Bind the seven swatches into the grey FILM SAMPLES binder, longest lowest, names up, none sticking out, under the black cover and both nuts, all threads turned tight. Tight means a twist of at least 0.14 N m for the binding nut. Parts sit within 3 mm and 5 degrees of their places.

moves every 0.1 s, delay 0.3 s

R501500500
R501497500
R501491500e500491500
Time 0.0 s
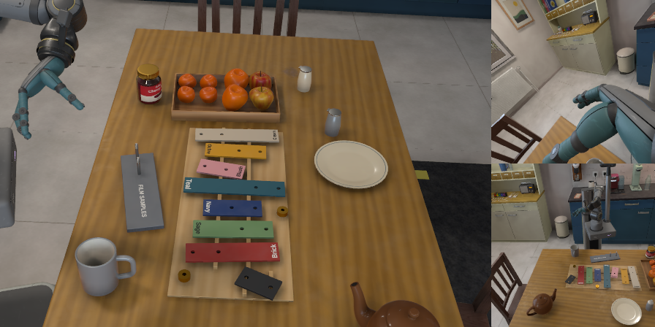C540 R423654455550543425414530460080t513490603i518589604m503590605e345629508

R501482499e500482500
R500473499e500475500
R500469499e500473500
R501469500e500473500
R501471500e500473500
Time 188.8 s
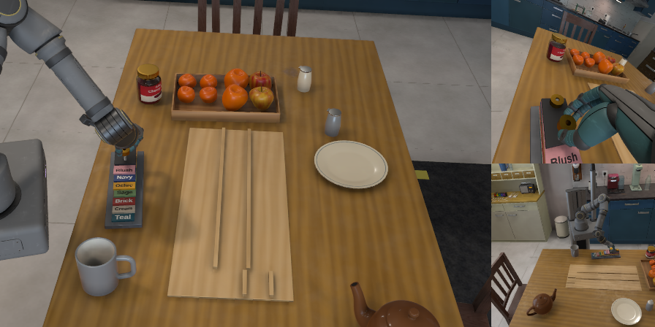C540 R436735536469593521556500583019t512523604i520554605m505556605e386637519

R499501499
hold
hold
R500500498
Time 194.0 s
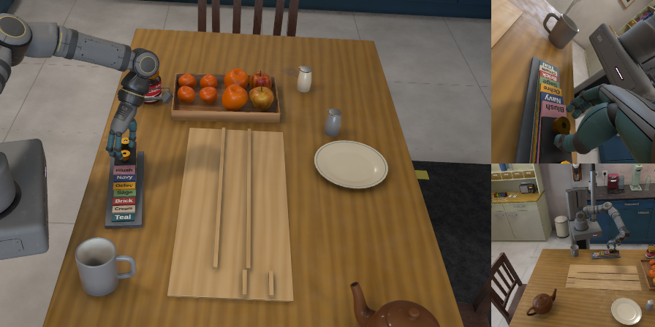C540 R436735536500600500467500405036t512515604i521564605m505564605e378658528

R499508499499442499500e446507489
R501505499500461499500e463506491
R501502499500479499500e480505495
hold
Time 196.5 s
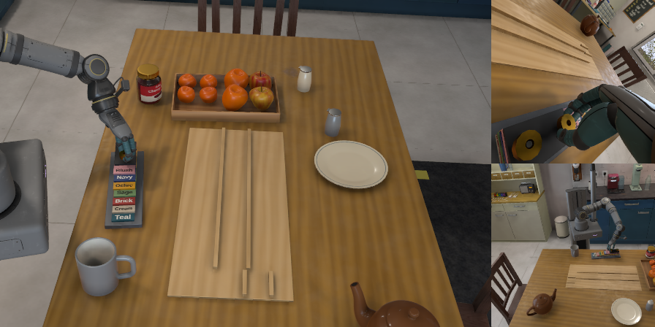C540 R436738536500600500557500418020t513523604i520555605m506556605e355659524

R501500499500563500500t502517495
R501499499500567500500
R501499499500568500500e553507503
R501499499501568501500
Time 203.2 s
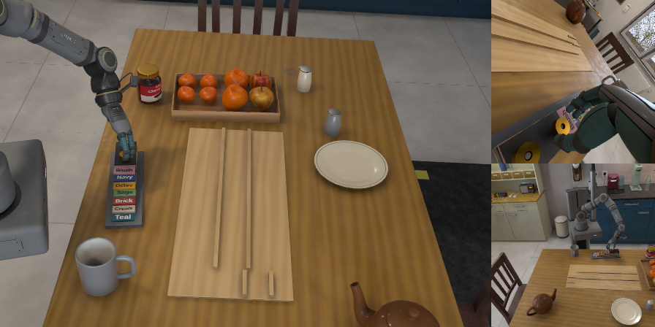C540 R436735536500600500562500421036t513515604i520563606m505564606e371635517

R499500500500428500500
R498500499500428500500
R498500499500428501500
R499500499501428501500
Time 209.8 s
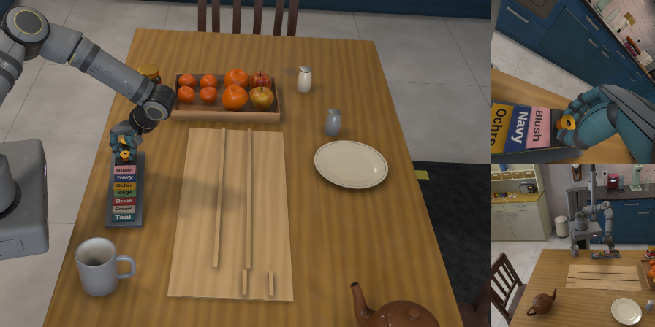C540 R436739536500600500426500567019t513522604i521554605m506554605e392650524

R499500498500569500500e460474490
R499500499500568500500
R499500499500568500500t504518494m499492497e454478486
R499500499500568500500
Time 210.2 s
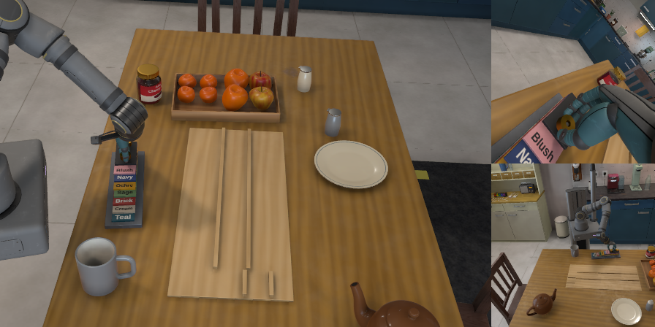C540 R436739536500600500495500600019t513522604i521554605m506554605e382642522

R499500499500569500500e459483482
R499500499500569500500
R499499499500569500500
R499499499500568500500
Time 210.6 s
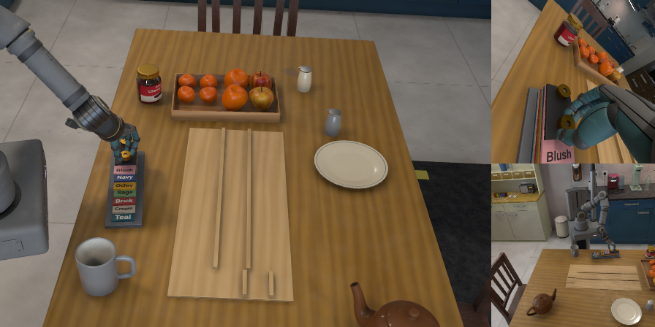C540 R436739536500600500567500574019t514522604i520554605m505554605e368634516

R499500500500568500500
R499500500499568500500t501518494
R499500500499568500500e514515515
R499500501499568500500
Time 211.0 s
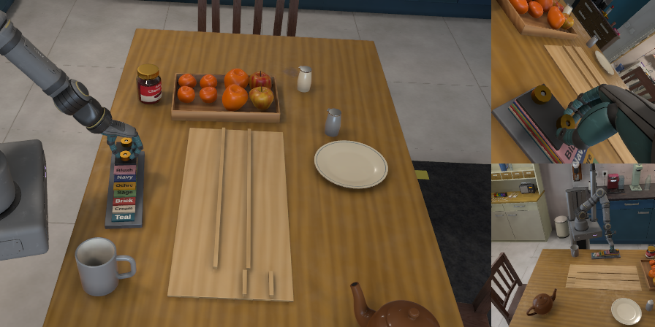C540 R436739536500600501600500504019t515522604i521554605m505554605e364632513

R500500500500568500500
R500500500500568500500
R500500500500568501500
R501500500500568501500t500518494
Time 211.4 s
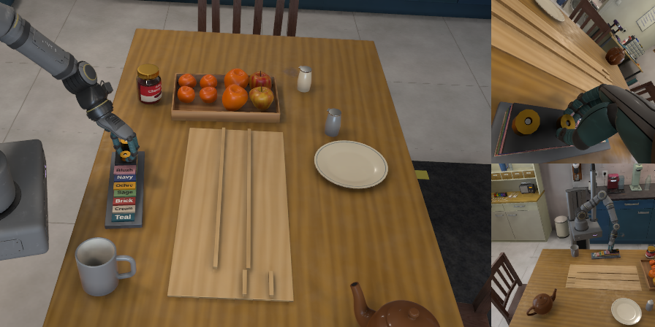C540 R436739536501600500573499432018t514523604i521554605m505554605e369638519

R501500500500568501500
R501500500500568501500
R501500499500565501500
R501500499500560500500
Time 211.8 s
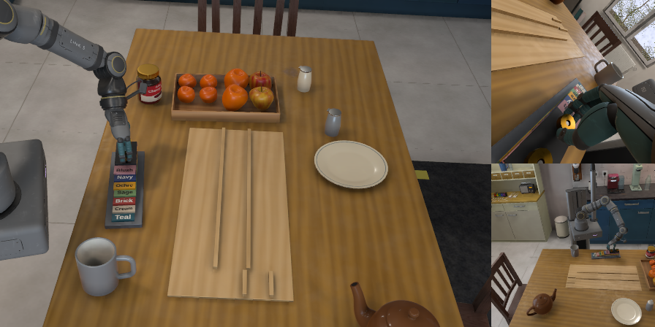C540 R436739536501600500503500400018t514523604i521554605m505554605e381646524

R501499499500546500500
R501499499500528500500
hold
hold
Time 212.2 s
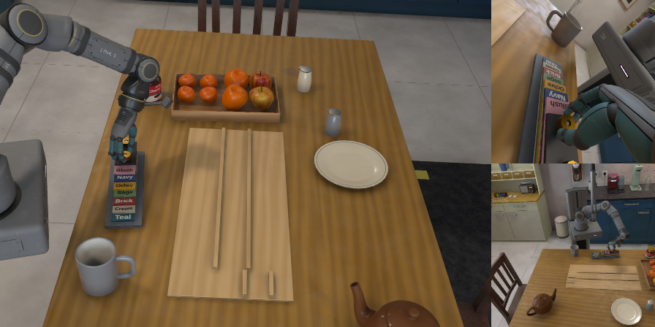C540 R436739536500600499438500421018t513523604i521554605m505554605e393651524

hold
hold
Rt500509498i499495499m500496499
Rt501500500i500499500m500499500
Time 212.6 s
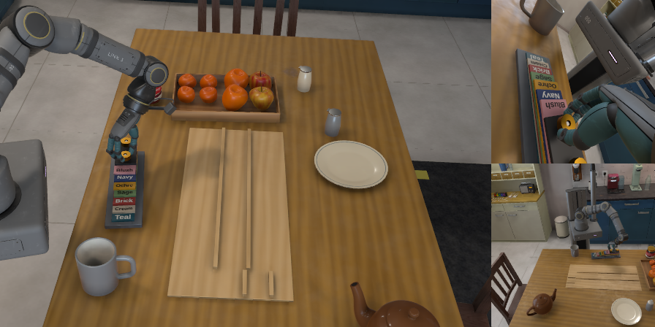C540 R436739536500600499430500428021t513521604i521555606m505555606e395651524

Rt500499500i500501500m500501500
Rt500499500i500502500m500502500
Rt500498500i500502500
Rt500498500i500503500m500503500
Rt500493500i500507500m500508500
Rt500495500
Ri499505499m501504499
hold
Rm501500500
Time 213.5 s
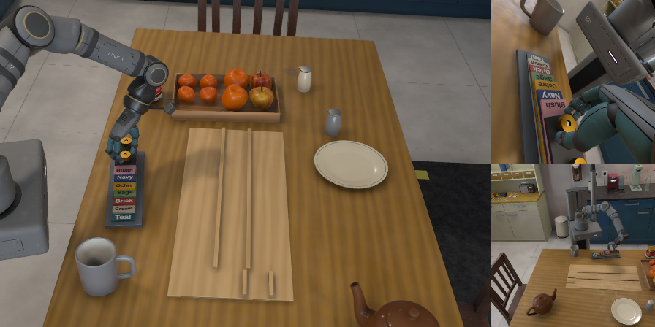C540 R436739536500600499430500428033t513516604i521562606m505563606e395651524

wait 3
R500498499500491500500
R500494499500474500500
R500491500500456500500
R501489500500442500500
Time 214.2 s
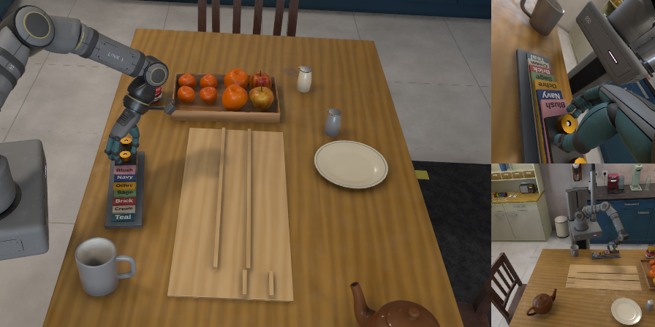C540 R436739536500600499431500428036t513515604i520564605m506564605e395651524

R500491500500434500500
R500494500500431500500
R500497500500429500500
R500498499499429500500e458473485
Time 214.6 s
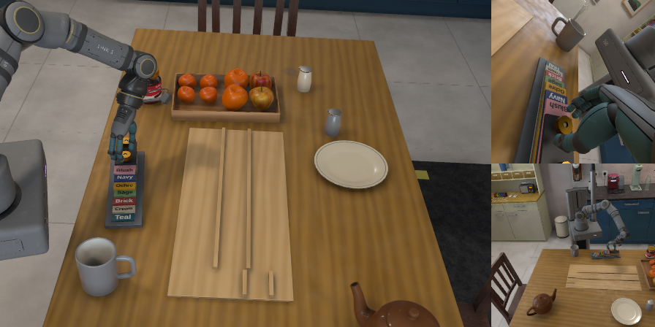C540 R436736536500600500473500404036t513515604i520564605m506564605e385646524

R499499499499429500500
R499499499499429500500
R499500499500429500500
R499500499500429500500
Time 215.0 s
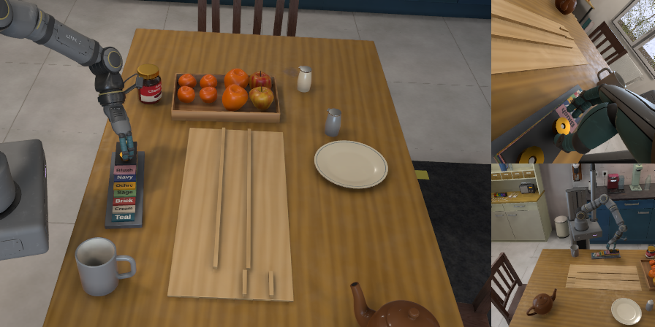C540 R436735536500600500551500414036t513515604i520564605m506564605e372637519

R499500500500429500500
R499500500500429500500
R499500500500429501500
R499500499501429501500
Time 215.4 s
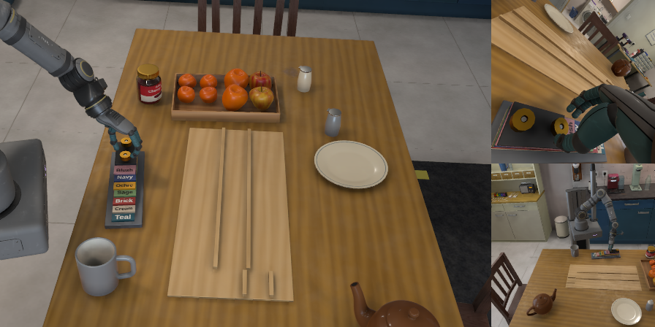C540 R436735536500600499595500469036t513515604i520564605m506564605e366631513

R499500499501429501500e522510513
R500499499501430501500e532515518
R501499499501430501500
R501499498501430501500e547521518
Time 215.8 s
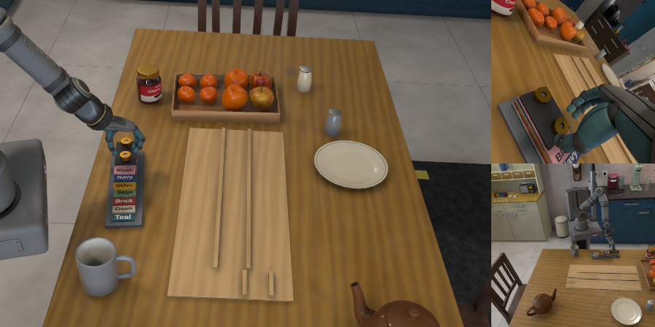C540 R436735536500600499582500557036t513515604i520564605m506564605e366630512

R502500498501429501500
R502500498500429501500e544528514
R503500498500429501500
R503499498500429501500e533530510
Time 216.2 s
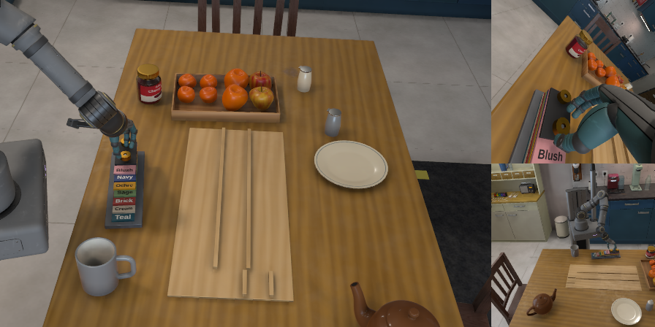C540 R436735536501600499515501599036t513515604i520564605m506564605e380636518

R503499499500429501500
R502500499500430501500
R501500499500430501500e513526507
R501500499500430501500
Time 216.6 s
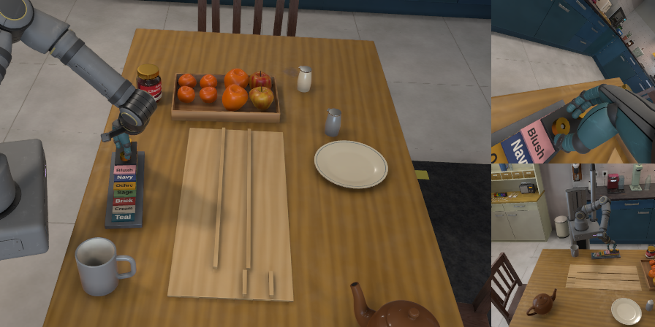C540 R436735536501600500437501578036t513515604i520564605m506564605e391645522

R501500499500429500500
R501499500500429500500
R500500500500429500500e481517510
R500501500500430500500
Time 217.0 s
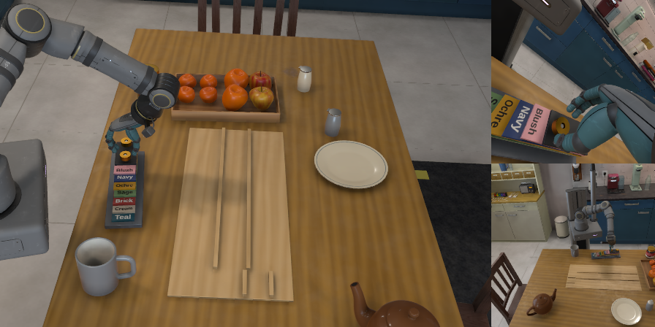C540 R436735536500600500400500508036t513515604i520564605m506564605e394653525

R500503500500430500500
R500505500500430500500
R500507500499432500500
R500508500499437500500
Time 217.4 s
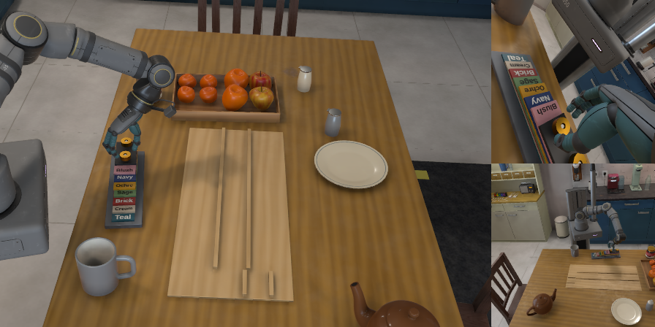C540 R436736536500600500426500433036t513515604i520564605m506564605e387657527

R500506500499451500500e461500499
R500504500500471500500e474502499
hold
hold
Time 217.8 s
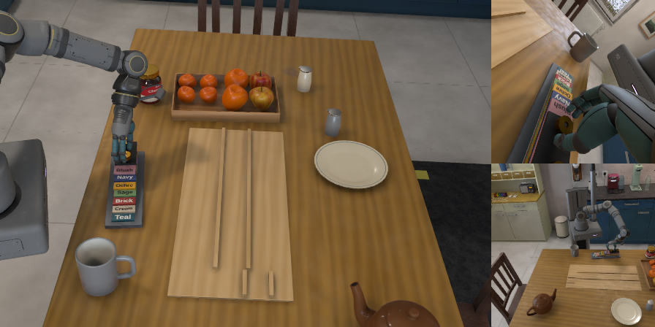C540 R436738536500600500493500400036t513515604i520564605m506564605e373656527

hold
R501499499500500500500
hold
Rt500503501i500498501m500497500
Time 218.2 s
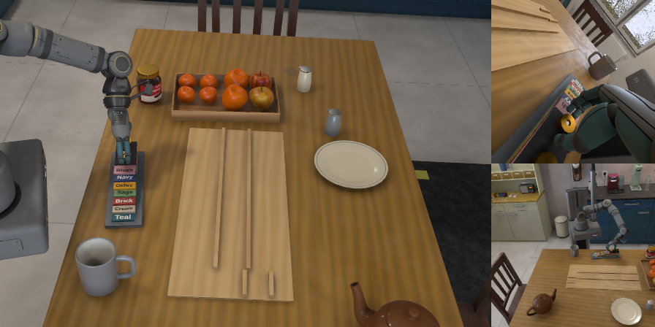C540 R436739537500600500511500401036t513515604i520564605m506564605e370657527

R500500499t500505501i500496501m500495500
Rt500505500i500496500m500495500
Rt500506500i500494500m500495500
Rt500506500i500494500m500495500
Ri500495500m500495500
Rt500500499i500494500
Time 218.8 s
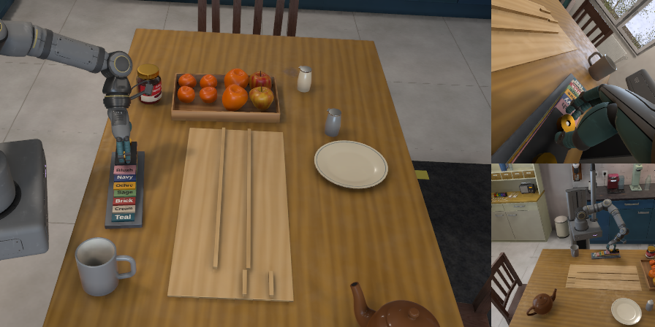C540 R436739536500600500511500401028t513519605i520561605m506559605e370657527

Rt500505498i500497499m500497499
Rt501513496i499494498m499495497
Rt501521494i499492497m499492496
Ri499491497m499491496
R501499499t502519494
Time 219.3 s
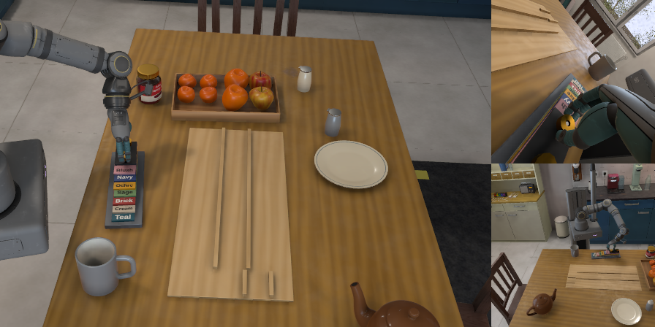C540 R436739536500600500511500401021t513522604i520556606m506556605e370657527

hold
Ri498491497
R501499499500503500500
R501499499500516500500
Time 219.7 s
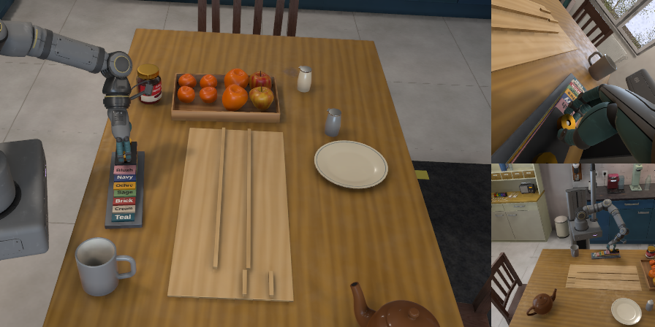C540 R436739536500600500511500401019t512523604i521555605m505555605e370657527

R501499499500532500500
R501499498500548500500
R501499498500557500500
R501499498500563500500
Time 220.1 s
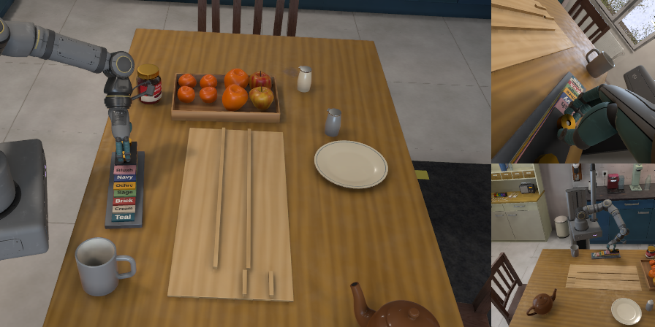C540 R436739536500600500496500400019t513523604i520556605m505555605e373658528

R501499498500565500500
R501499498500566501500
R501499499501566501500e527494493
R500499499501566501500
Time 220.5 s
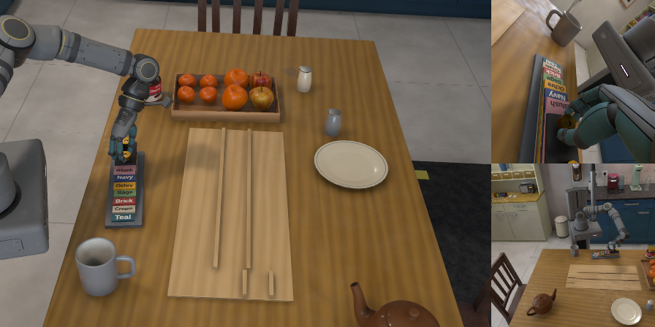C540 R436739536501600500434500425019t513523604i520555605m505555605e387660528

R500499499500566500500
R500499499500566500500
R500499499500566500500e500480494
R500499499501565500500
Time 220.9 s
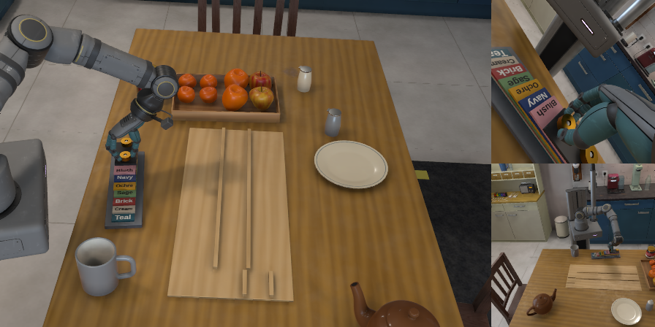C540 R436739536500600500400500491019t513523604i520555605m505555605e394657526

R500499499501565500500
R500499499500565500500e483476494
R499499499500565501500
R499499499500565501500e472475493
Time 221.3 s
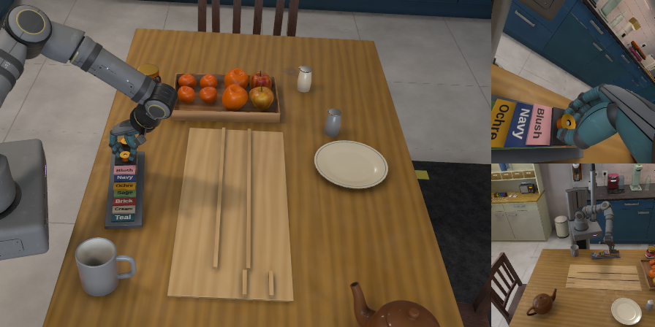C540 R436739536501600500421501561019t513523604i520556605m505555605e393649524

R499499499501565500500
R500499499500565500500e462476490
R500499499500565500500
R500499499500565500500e456481487
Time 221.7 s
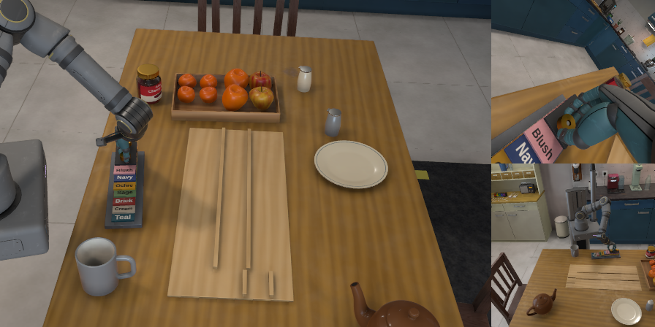C540 R436739536500600500485500599019t513523604i520555605m505555605e385641521

R500499499500565500500
R500499500500566500500
R500499500500565500500
R500500500500560499500
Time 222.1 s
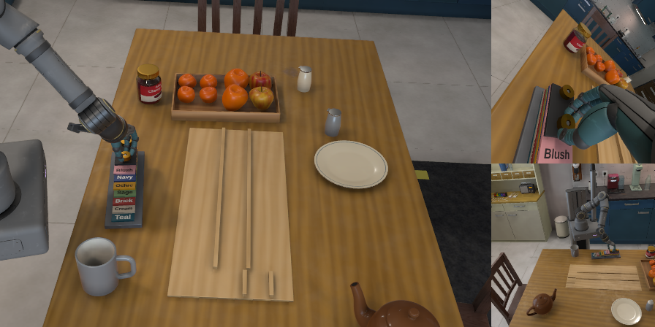C540 R436739536500600500556500583019t513523604i520556605m505555605e372634517

R499500500500552499500
R499499500500535500500
R499499499500519500500
hold
